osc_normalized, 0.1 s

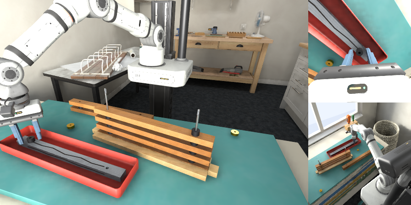R 742 -170 58, 0 0 -100, 77 -64 0, 40. Base. Camera 1041 370 429, -84 -30 -45, -34 94 1

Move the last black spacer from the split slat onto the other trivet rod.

[-0.001, -0.005, -0.003, 0.000, 0.000, 0.000, 1.00, 0.000, 0.000, 0.000]
